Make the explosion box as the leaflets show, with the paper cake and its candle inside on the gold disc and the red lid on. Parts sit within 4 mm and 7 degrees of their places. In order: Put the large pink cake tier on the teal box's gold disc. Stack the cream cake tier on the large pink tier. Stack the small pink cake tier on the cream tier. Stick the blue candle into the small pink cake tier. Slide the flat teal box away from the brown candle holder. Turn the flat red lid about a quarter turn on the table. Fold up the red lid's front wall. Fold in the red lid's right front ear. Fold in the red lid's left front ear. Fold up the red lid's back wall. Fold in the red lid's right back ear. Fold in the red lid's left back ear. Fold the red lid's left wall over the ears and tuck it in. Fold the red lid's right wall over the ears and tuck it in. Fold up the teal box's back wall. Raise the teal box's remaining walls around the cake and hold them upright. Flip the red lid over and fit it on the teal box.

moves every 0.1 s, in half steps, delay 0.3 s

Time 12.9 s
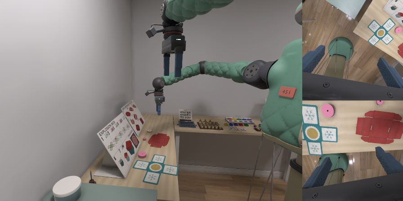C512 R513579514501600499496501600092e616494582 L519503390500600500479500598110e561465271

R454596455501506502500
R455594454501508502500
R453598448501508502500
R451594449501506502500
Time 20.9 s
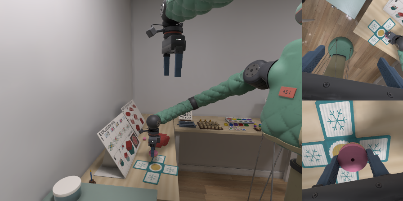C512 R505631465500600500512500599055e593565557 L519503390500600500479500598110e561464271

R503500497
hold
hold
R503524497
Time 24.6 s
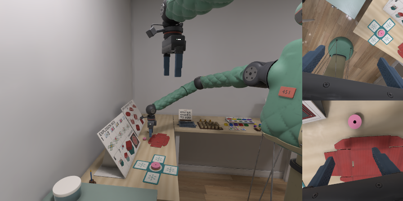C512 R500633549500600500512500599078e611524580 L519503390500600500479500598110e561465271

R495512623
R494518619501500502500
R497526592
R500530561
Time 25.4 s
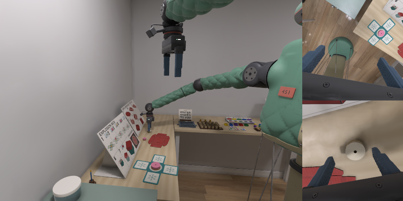C512 R497641593500600499512501599078e611528579 L519503390500600500479500598110e561465271

hold
hold
R501508502500500500480
R501520502
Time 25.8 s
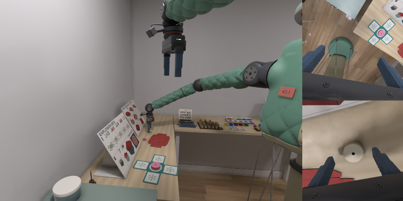C512 R497641593500600500512500599078e611529579 L519503389500600500479500598110e561465270

R503524500
R503518500
hold
R504498499
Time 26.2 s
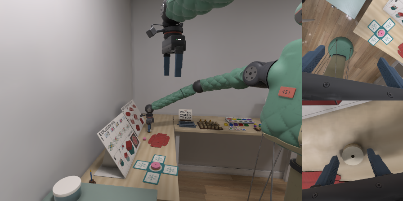C512 R497645594500600500512500599058e610532578 L519503390500600500479500598110e561465271

hold
hold
hold
hold
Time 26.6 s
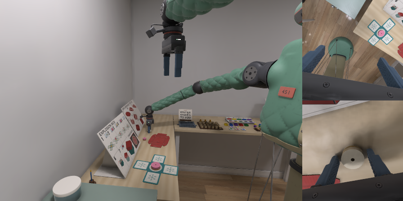C512 R497647594500600500512500599058e610534577 L519503390500600500479500598110e561465270

hold
R503494500
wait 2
R504494499500500500497
R504496499500500500496
hold
R504496499500500500497
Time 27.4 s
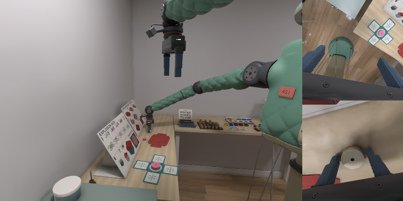C512 R496647594500600500512500599058e610534577 L519503390500600500479500598110e561465271

hold
R503494500501500502497
hold
R504494499500500500497
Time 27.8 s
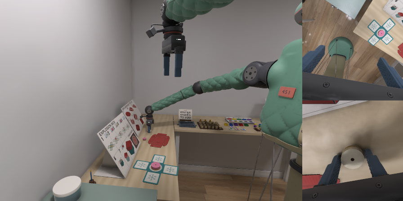C512 R497647594500600500512500599051e610534577 L519503390500600500479500598110e561465271

hold
R504496499498500501497
R503496500
R503496500501502502497
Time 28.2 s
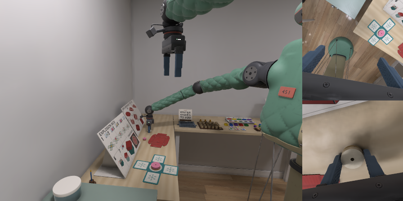C512 R497647594500600500512500599045e610534577 L519503390500600500479500598110e561465271

hold
R504496499500500500500
R504488499
R504474499
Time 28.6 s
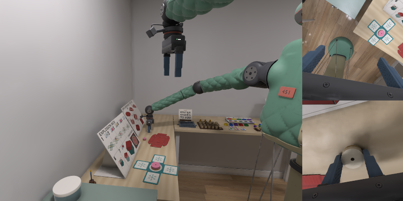C512 R497647594500600500512500599042e610534577 L519503390500600500479500598110e561465271

R504458480
R509442445
R512442413
R512450395
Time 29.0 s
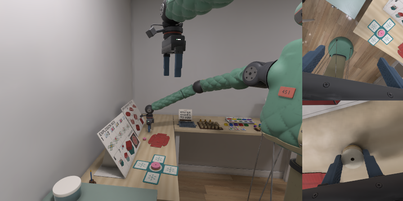C512 R497644594500600499512501599042e610532578 L519503390500600500479500598110e561465271

R512466385
R512474382
R511478380
R512480385
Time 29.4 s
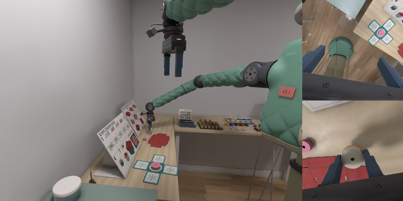C512 R498635576500600500512500599042e612521580 L519502389500600500479500598110e561465270

R511482383
R512482379
R512484379
R514484380
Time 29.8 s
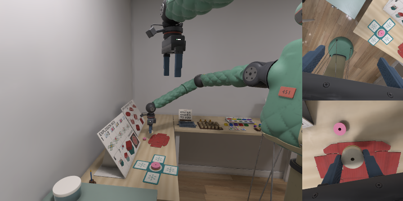C512 R500631552500600500512500599042e612520581 L519503390500600500479500598110e561465271

R514486380
R511486380
R512490382
R512490379e466580466
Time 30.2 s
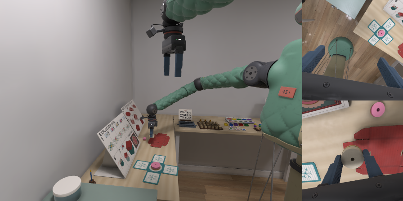C512 R502628527500600500512500599042e610527579 L519503390500600500479500598110e561465271

R512490379
R512490382
R513494383
R512496382
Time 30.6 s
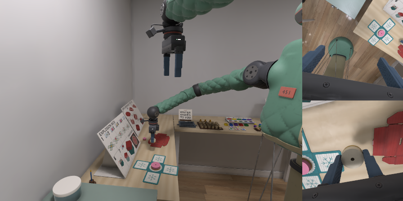C512 R504627503500600500512500599042e606539575 L519503390500600500479500598110e561465271

R512500382
R512504379
R511512396
R509522421
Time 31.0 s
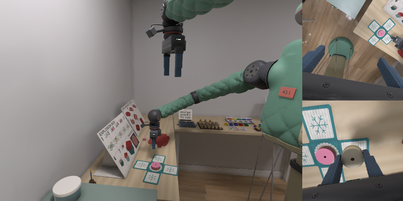C512 R506626479500600500512500599042e599554566 L519503390500600500479500598110e561465271

R506522455
R506512479
hold
hold
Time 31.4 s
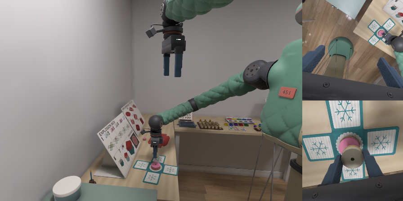C512 R507630460500600500512500599042e592568555 L519503389500600500479500598110e561465271

hold
R502524499
R503550497
R506554498
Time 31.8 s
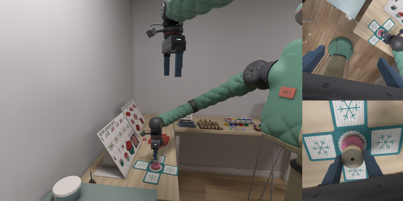C512 R508631459500600500512501599042e592571554 L519502390500600500479500598110e561464271

R504536499
R502518499
R503508497
hold
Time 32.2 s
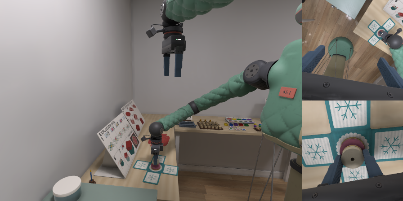C512 R508640458500600500512500599042e593574552 L519503389500600500479500598110e561465271

hold
hold
R502498499500500500522
hold
hold
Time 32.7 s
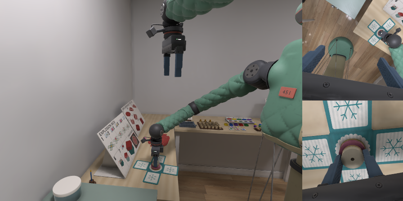C512 R508642458500600500512500599042e593575552 L519503390500600500479500598110e561464271

hold
R503492500
R503470500
R501446507501498502500
R493434541501490502500
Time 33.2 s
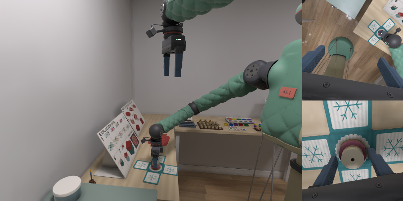C512 R508642458500600499512501599064e593575552 L519503390500600500479500598110e561465271

R484444580500482500500
R476462613500480500500
R475482621500480500500
R472492627500482500500
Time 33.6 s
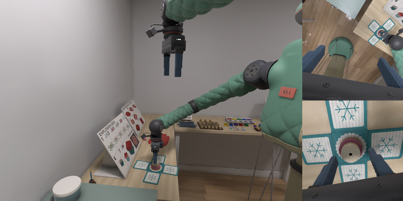C512 R507634461499600500509500600064e593570555 L519503390500600500479500598110e561464271

R472496627500482500500
R473500626502482499500
R473502623502482499500
R473504626501482502500
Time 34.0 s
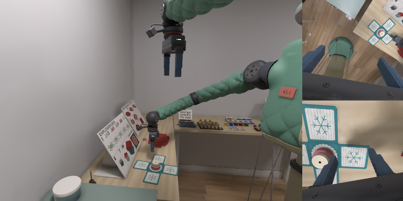C512 R501629486500600499495500600064e598555566 L519503390500600500479500598110e561465271

R473506626501482502500
R475508624501482502500
R475512621500482500500e496490501
R475518624500482500500
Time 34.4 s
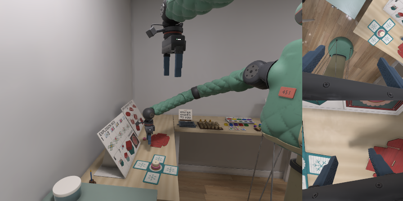C512 R495630512500600500482500598064e603543572 L519503389500600500479500598110e561465271

R475526616501482502500
R482534589501484502500
R488536557501486502500
R495522525
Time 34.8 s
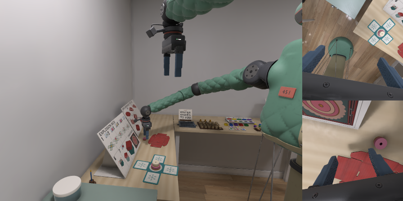C512 R490633534500600499471501596064e605537575 L519502390500600500479500598110e561465271

R501506507
hold
hold
hold
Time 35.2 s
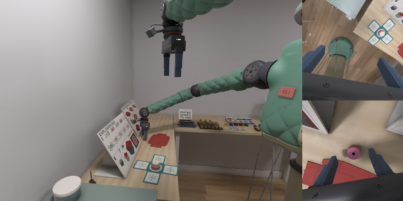C512 R486641551500600499461501592064e604540573 L519503390500600500479500598110e561465271

hold
R502496499
hold
hold
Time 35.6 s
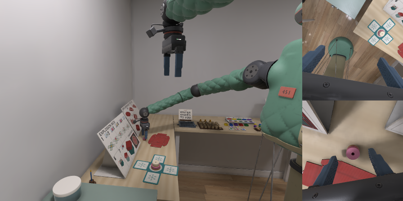C512 R486641552500600500461500592064e604540573 L519502390500600500479500598110e561465271

hold
R504510499502500499480
R504524499
R503528497
R502520499
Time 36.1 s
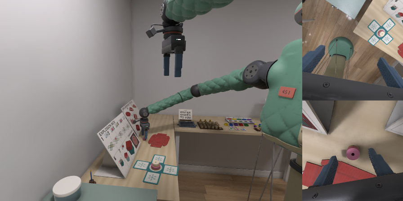C512 R486641551500600500461500592064e604540573 L519503390500600500479500598110e561465271

R503508500
hold
hold
hold
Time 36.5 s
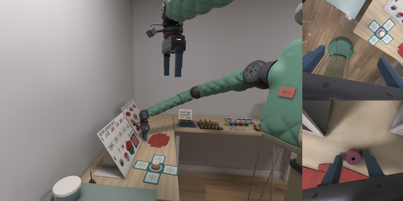C512 R486646551501600500461500592044e603544572 L519503390500600500479500598110e561465271

hold
hold
R503496500500500500497
hold
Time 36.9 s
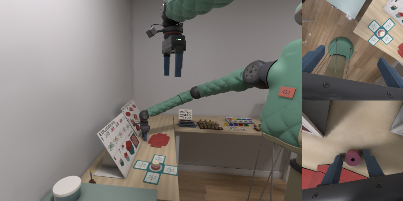C512 R486647552500600500461500592044e603544572 L519502390500600500479500598110e561465271

hold
R503496497500500500497
hold
R503496497500500500497
hold
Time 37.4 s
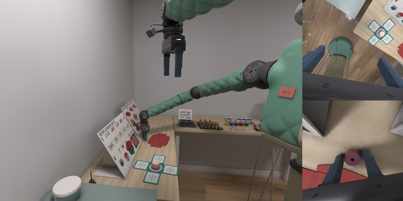C512 R486647552501600500461500592038e603544572 L519503390500600500479500598110e561465271

R503496500501500502497
hold
R503494500500500500497
hold
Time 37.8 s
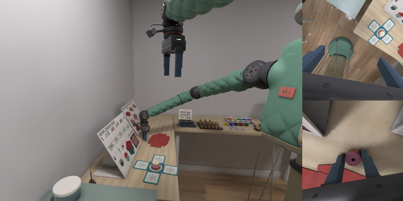C512 R486647551501600500461500592035e603544572 L519503390500600500479500598110e561465271

R502496499500500500497
hold
hold
R504488499
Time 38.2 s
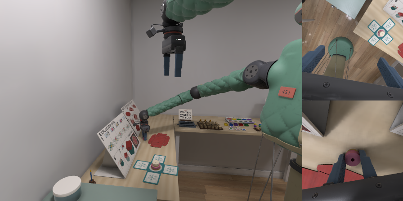C512 R486647552501600500461500592029e603544572 L519503390500600500479500598110e561465271

R504474499
R507456484500498500500
R514438451498494501500
R520434419498492501500
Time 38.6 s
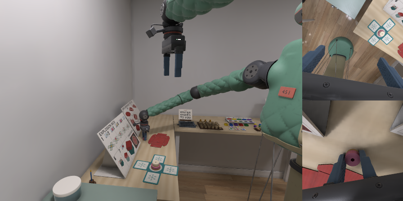C512 R486646552501600500461500592029e603544572 L519503390500600500479500598110e561465271

R525442400500492500500
R527456390500492500500
R527466390500492500500
R527470390500492500500
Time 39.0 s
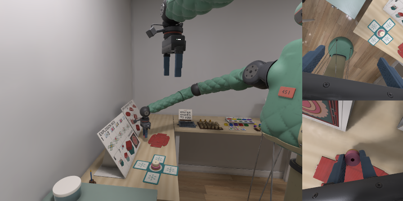C512 R489635541500600500457500590029e605538574 L519503390500600500479500598110e561465271

R527474387500492500500
R530476385500492500500
R529478386499492498500
R529478386499492498500
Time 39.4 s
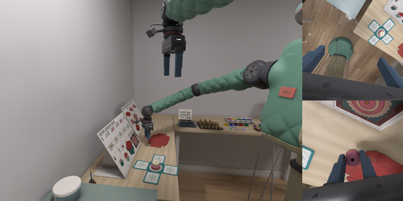C512 R494629518500600501452499588029e604539574 L519503390500600500479500598110e561465271

R529480386500492500500
R529484386500492500500
R529484386500492500500
R530490385500492500500e456558451
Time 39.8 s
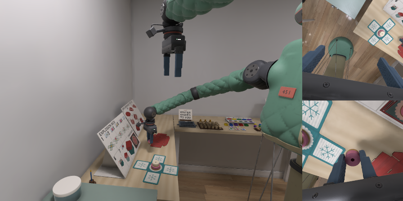C512 R499625498500600500448500585029e600546570 L519503390500600500479500598110e561465271

R529496386500490500500e457560450
R525506400498490501500
R520520425497492500500
R515522456
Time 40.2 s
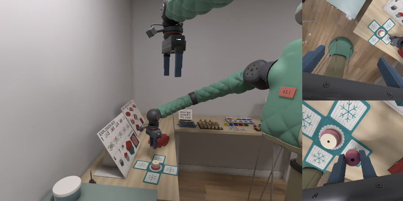C512 R504623475500600501443499582029e594556563 L519503390500600500479500598110e561464271

R506512482500498500500
R503500497
R503496500
hold
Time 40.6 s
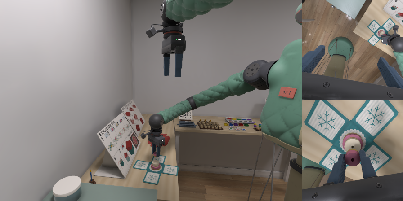C512 R508627458500600500438500579029e589565556 L519503390500600500479500598110e561464271

R502510499
R503534500
R503546500
R504540502
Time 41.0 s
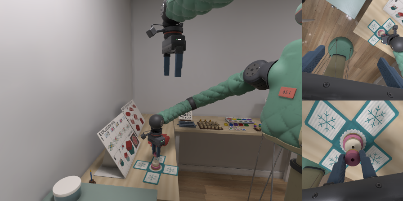C512 R508627458500600500438500579029e589565555 L519503390500600500479500598110e561464271

R503526500
R504514499
R503506497
hold
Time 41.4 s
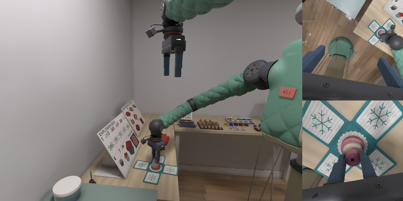C512 R508636459500600500438500579029e590568554 L519503390500600500479500598110e561465271

hold
hold
R502496499500500500517
hold
hold
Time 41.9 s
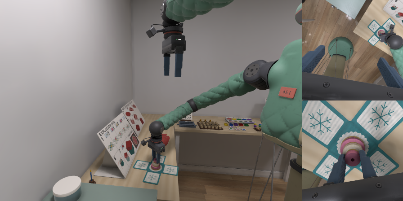C512 R508637458500600500438500579029e590569554 L519503390500600500479500598110e561465271

R503496500
hold
hold
R503482497
R502456499
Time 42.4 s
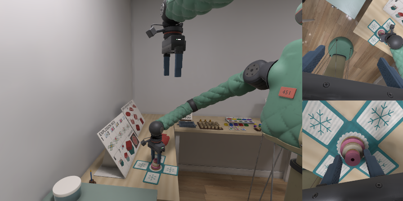C512 R508637458500600500438500579046e590569554 L519503390500600500479500598110e561465271

R487438488501490504500
R460436466502474509500
R436448447503462510500
R418458436505458509500
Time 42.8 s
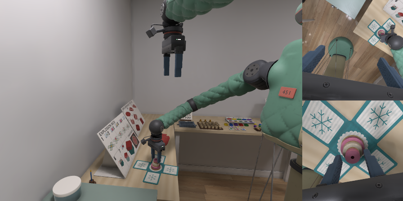C512 R508634459500600500438500579046e590568554 L519503390500600500479500598110e561465271

R412464434507460508500
R410466435507462508500
R409464436508462506500
R408466439510464505500
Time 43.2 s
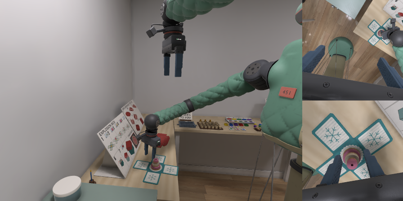C512 R496623449494600501422495562046e579569546 L519503390500600500479500598110e561465271

R408466442510466505500
R408468445511464504500
R405470444511462501500
R405472450513464500500
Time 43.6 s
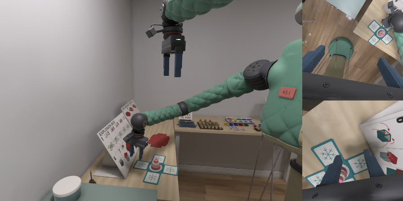C512 R477617437490599505408489539046e563570531 L519503390500600500479500598110e561464271

R403474454514462498500
R401478458515460495500
R403486467516460494500
R401494477518458493500
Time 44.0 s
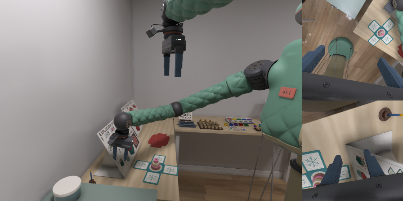C512 R457612426488599510402487513046e548567515 L519503390500600500479500598110e561464272

R407512493518456490500
R414532510518458490500
R434550522513468491500e471480423
R464556526506484498500
